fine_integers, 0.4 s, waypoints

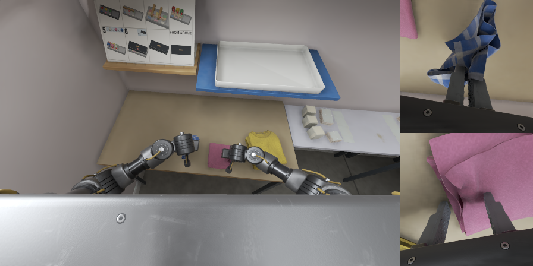R 452 -168 777, 33 4 -94, 12 99 8, 48. L 462 61 915, 45 1 -89, 13 99 8, 7. Base. Head 0 60. Camera 117 0 1621, 50 0 -87, 0 -100 0
45155,-16751,77706,1884,27971,887,4789,46178,6122,91452,2051,26652,642,742,0,0,0,11,10475

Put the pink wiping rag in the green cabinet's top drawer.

45178,-16107,77468,2006,27962,867,4489,46195,6112,91451,2054,26652,643,683,14,1,-1,11,10473
